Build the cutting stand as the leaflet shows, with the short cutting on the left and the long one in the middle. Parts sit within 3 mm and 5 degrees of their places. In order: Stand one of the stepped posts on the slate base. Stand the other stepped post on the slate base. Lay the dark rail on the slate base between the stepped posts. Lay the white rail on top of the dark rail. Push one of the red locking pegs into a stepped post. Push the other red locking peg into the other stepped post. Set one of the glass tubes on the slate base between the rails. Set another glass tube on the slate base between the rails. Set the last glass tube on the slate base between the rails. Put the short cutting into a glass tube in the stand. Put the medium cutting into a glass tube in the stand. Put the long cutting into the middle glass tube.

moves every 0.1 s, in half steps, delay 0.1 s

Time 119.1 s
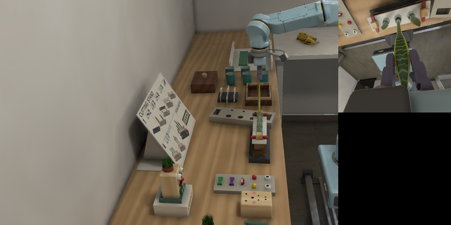C527 R574654611500600500523500597023e652593589

R502520500
R502536500
R500550500
R500558502498500498500
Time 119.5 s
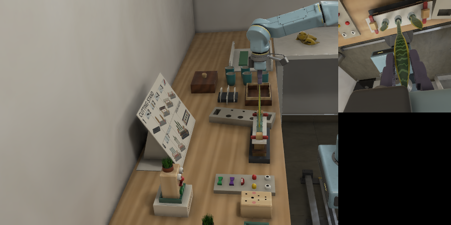C527 R574661611500600500522500598023e652593591

R500560502
R500562500500500500500e492508541
R500560498
R500550502
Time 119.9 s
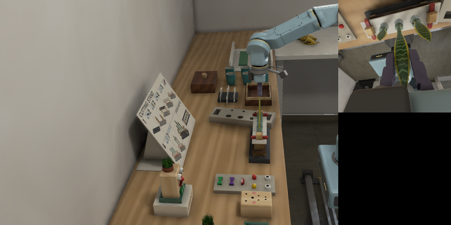C527 R574674611501600499522501598023e650595600

R500536500
R500518500
hold
hold
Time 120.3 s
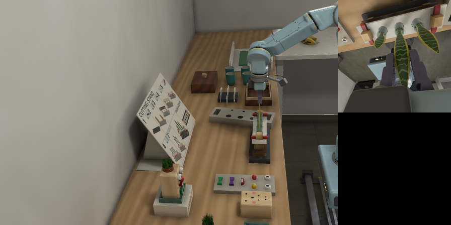C527 R574679611500600499522501598023e648596603

hold
R500506500
R500512500502502502500
R500512500
R500510498
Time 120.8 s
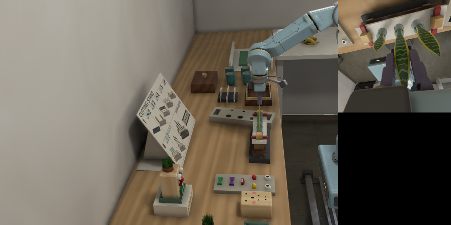C527 R574681611499600500522500597023e648596603

hold
hold
hold
hold
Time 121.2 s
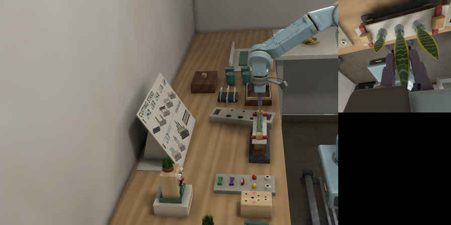C527 R574682611499600500522500597023e648596604

R500500500500500500511
hold
hold
hold
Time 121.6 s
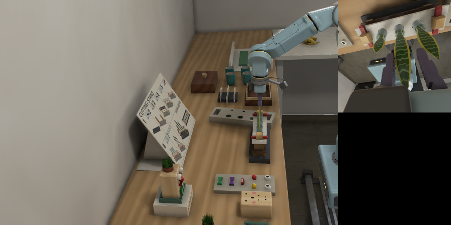C527 R574682611499600500522500597034e648596604

hold
hold
hold
R500498500
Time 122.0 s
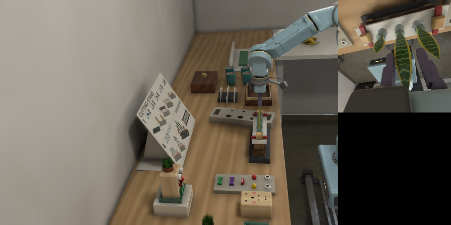C527 R574682611499600500522500597034e648596604

R500494500
R500482498
R500468498
R500446498
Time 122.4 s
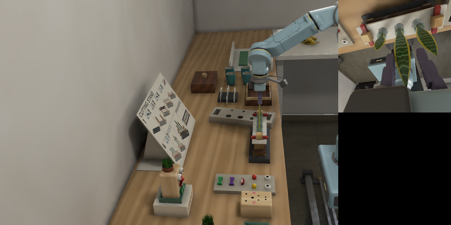C527 R574678610499600500522500597034e649595601

R500428500
R500436500
R500456500
R500478500
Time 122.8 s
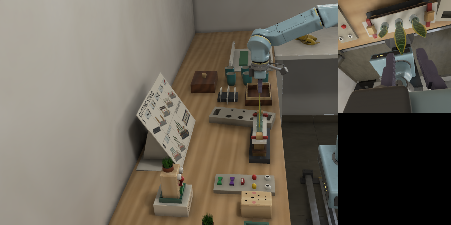C527 R574665610499600500522500597034e651593592

hold
R500500502
hold
R500500500
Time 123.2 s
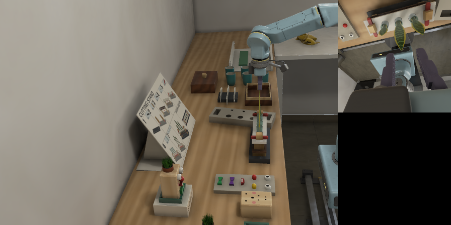C527 R574664611499600500522500597034e651593592

hold
R500496500500500500505
R502486498
R514474498500500500518
R533466493
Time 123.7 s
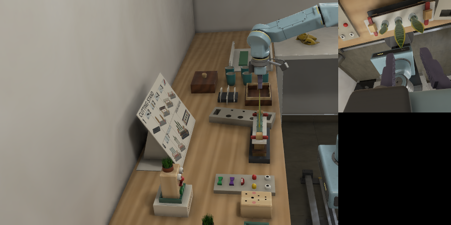C527 R575661610499600500522500597046e652593588

R552468488500500500521
R565478484
R563486486500498500513
R546492489
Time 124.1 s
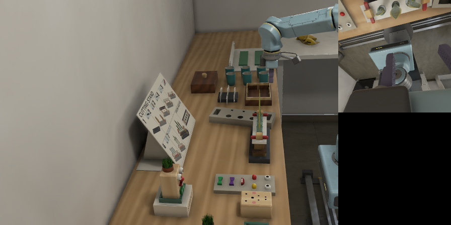C527 R588656608499600500522500598072e655595562

R525496494500500500500
hold
hold
hold
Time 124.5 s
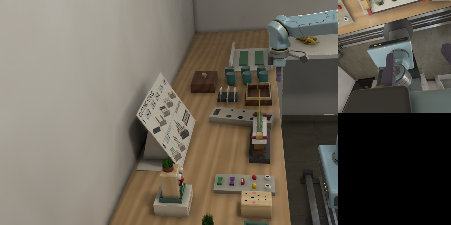C527 R591655607499600500522500598072e657595558

hold
hold
hold
hold
